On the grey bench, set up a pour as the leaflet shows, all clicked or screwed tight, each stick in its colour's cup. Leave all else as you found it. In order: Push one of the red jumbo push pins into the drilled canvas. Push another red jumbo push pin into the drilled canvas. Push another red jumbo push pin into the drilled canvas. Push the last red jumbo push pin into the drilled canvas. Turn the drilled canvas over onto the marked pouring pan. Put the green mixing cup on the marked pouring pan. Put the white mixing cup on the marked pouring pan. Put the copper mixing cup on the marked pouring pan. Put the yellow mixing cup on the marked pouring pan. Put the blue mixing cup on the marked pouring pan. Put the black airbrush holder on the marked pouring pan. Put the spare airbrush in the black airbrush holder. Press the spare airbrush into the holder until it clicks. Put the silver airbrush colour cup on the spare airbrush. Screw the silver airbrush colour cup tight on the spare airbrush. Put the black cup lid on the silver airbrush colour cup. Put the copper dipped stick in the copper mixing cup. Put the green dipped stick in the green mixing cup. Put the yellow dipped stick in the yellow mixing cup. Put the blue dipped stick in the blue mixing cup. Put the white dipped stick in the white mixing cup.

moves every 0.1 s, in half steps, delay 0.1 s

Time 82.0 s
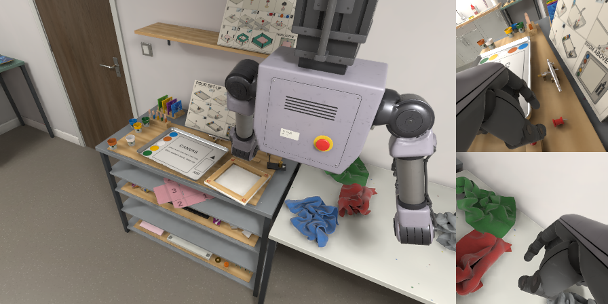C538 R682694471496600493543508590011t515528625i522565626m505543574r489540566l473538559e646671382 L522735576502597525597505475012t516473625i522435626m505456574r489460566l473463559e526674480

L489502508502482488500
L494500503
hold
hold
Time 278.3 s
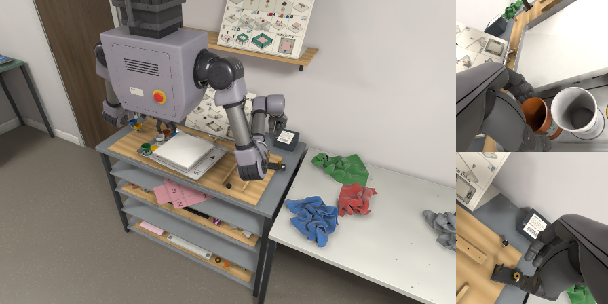C538 R563694536496600492538509592022t515529624i522565625m505565625r489540566l473538559e531672445 L417743604502600501401502511057t515489625i524417626m505417626r489460566l473463559e380672533

L500482500
L498466499
L492450503500498500500
L480446508500494500500
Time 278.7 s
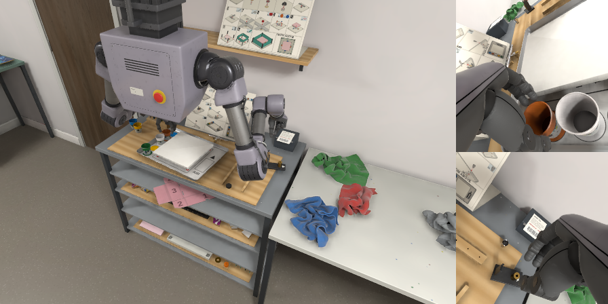C538 R563694536496600492538509592022t515529624i522565625m505565625r489540566l473538559e531672445 L417737604502600501401502511057t515489625i524417626m505417626r489460566l473463559e376672532

L451456520498482499500
L421474531498472499500
L404484538499464502500
L404488538499464502500
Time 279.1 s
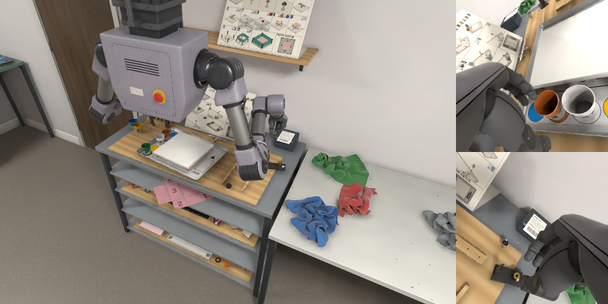C538 R562694536496600492538509592022t515529624i522565625m505565625r489540566l473538559e531671445 L403730609501600501400502493057t515489625i524417626m505417626r489460566l473463559e362665533

L406490539500464500500
L400488541500464500500
L404488538499464502500
L406490537499464502500
